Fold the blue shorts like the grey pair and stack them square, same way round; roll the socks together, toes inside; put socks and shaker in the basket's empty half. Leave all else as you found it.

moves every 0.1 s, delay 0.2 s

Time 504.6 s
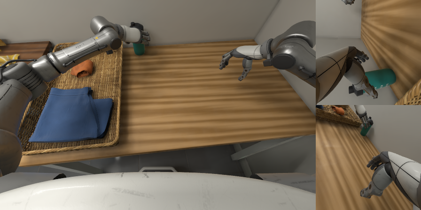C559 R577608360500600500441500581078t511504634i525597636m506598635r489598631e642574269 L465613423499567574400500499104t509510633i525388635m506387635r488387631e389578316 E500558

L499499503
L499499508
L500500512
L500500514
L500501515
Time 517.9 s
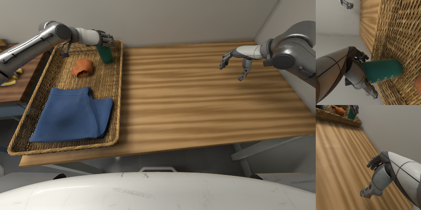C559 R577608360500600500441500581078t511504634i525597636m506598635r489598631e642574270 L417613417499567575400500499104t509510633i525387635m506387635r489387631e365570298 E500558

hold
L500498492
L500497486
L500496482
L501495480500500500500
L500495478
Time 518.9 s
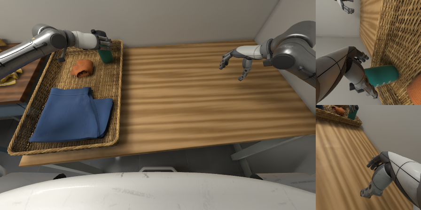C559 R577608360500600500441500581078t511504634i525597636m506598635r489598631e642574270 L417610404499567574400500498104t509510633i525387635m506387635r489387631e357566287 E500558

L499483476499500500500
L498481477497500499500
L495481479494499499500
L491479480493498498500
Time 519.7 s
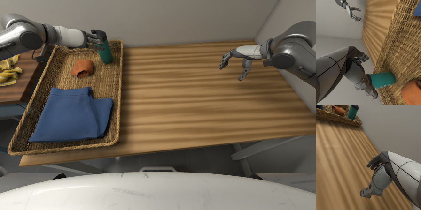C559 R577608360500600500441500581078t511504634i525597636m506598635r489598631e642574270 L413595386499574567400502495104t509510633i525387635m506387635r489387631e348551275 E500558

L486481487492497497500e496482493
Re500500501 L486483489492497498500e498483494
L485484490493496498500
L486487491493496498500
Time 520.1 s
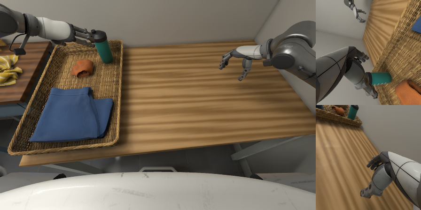C559 R577608360500600500441500581078t511504634i525597636m506598635r489598631e642574270 L407588380499581558401506491104t509510633i525387635m506387635r489387631e346544270 E500558

L487487493493497498500
L488490494494498498500
L489491495495498498500
L494494497497498499500
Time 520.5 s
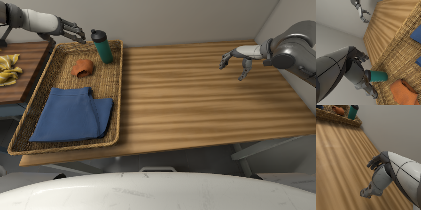C559 R577608360500600500441500581078t511504634i525597636m506598635r489598631e642574270 L401582376499587550401507485104t509510633i525387635m506387635r489387631e346539268 E500558

L498498498
hold
hold
hold
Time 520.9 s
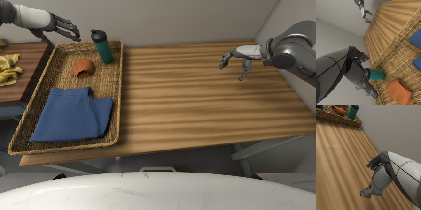C559 R577608360500600500441500581078t511504634i525597636m506598635r489598631e642574270 L399581375499588547402508483104t509510633i525387635m506387635r489387631e346538268 E500558

hold
hold
L501499499
hold
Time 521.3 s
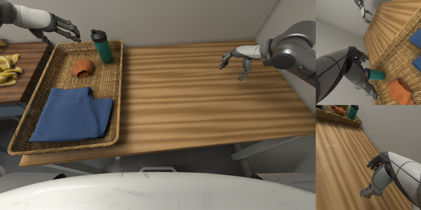C559 R577608360500600500441500581078t511504634i525597636m506598635r489598631e642574270 L399581375499588547402508483104t509510633i525387635m506387635r489387631e346538268 E500558

hold
hold
hold
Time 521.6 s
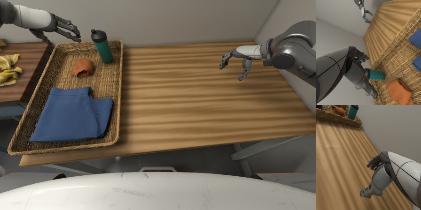C559 R577608360500600500441500581078t511504634i525597636m506598635r489598631e642574270 L399581375499588547402508483104t509510633i525387635m506387635r489387631e346538268 E500558

hold
hold
hold
hold
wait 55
done
